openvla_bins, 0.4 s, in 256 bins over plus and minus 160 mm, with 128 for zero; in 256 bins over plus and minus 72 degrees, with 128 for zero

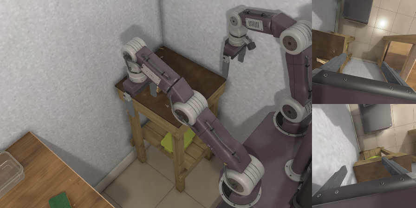R 337 -162 1506, 8 63 77, -66 61 -43, 110. L -49 -4 1295, 8 63 77, -66 61 -43, 110. Camera 2053, -8 -63 -77

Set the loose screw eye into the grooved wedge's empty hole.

128 128 128 128 128 128 255 130 127 137 129 128 128 223
